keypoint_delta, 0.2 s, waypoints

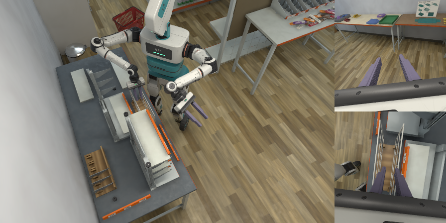R -229 1495 1086, 10 96 -24, -91 -1 -41, 26. L 187 1155 681, 70 47 -54, -61 0 -79, 54. Base. Camera 1709, -1 84 54, 100 1 0

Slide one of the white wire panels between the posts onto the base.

R499503501504500504505502502 L500500501499499499499499499 B500500500
